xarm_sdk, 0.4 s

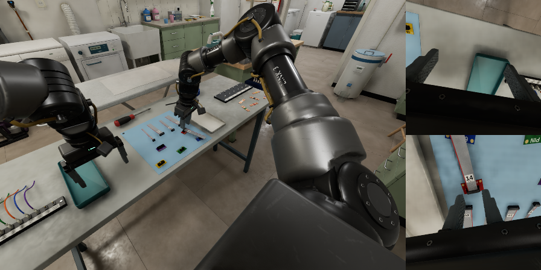R 610 -437 47, 17 4 -98, -23 97 0, 29. L 523 -69 124, 0 0 -100, 0 100 0, 110. Camera 111 -60 519, 54 -53 -66, -70 -71 0
right.set_servo_cartesian([610.4, -437.1, 47.0, -179.8, 10.0, -166.8])
right.set_gripper_position(227)
left.set_servo_cartesian([523.2, -68.6, 123.7, 179.9, 0.0, 180.0])
left.set_gripper_position(850)

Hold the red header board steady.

right.set_servo_cartesian([611.0, -437.0, 42.8, -179.7, 10.3, -166.7])
left.set_servo_cartesian([522.9, -68.3, 123.8, 180.0, 0.0, 180.0])
